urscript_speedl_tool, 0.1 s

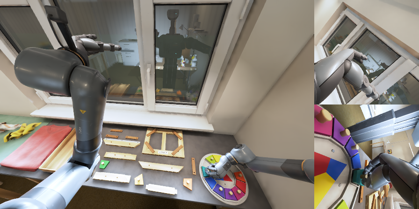R 314 715 243, -50 81 30, -61 -8 -79, 5, tips 16 35 123, 25 60 124, 6 54 124, -14 43 56. L -180 66 409, 52 8 85, 84 10 -53, 96, tips 17 13 122, 29 -106 123, 6 -107 125, -18 -107 121. Base. Camera 771, 0 63 78, 100 0 0

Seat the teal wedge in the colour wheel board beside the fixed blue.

speedl(in_tool([0.014, -0.006, 0.009, 0.00, 0.00, 0.00]), a=5) # right
rq_move(255) # right
set_thumb([0.000, 0.000, 0.000]) # right
set_index([0.000, 0.000, 0.000]) # right
set_middle([0.000, 0.000, 0.000]) # right
set_ring([0.000, 0.000, 0.000]) # right
speedl(in_tool([0.000, 0.000, 0.000, 0.00, 0.00, 0.00]), a=5) # left
rq_move(0) # left
set_thumb([0.000, 0.000, 0.000]) # left
set_index([0.000, 0.000, 0.000]) # left
set_middle([0.000, 0.000, 0.000]) # left
set_ring([0.000, 0.000, 0.000]) # left
set_base([0.000, 0.000, 0.00])
